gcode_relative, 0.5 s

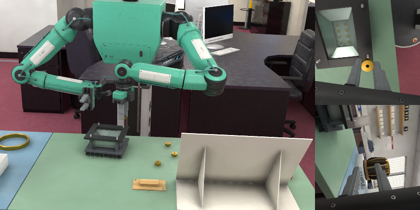R 301 -170 125, 100 0 0, 0 0 100, 30. L 422 48 140, -1 0 -100, -96 28 1, 23. Base. Camera 2004 375 805, -93 -11 -35, -13 99 4

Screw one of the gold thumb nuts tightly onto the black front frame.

T2 G91 G1 X-1.3 Y1.2 Z-28.9 A-0.5 B-0.4 C0.1 S0.4
